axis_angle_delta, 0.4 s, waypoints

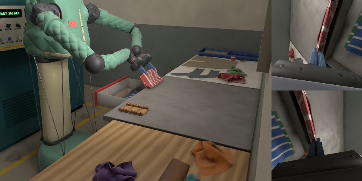R 628 204 895, 76 5 -64, 64 4 77, 3. L 618 351 896, 77 -1 -64, -64 -4 -77, 3. Base. Camera 1506 -1450 1393, -48 82 -32, 86 51 2

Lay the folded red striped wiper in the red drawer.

right position: -1.0 -0.6 2.7; rotation: -0.07 1.00 0.00 8.4; gripper: 0.3
left position: -0.9 -0.6 2.7; rotation: -0.08 1.00 0.00 8.7; gripper: 0.5
base: 0.0 0.0 0.0
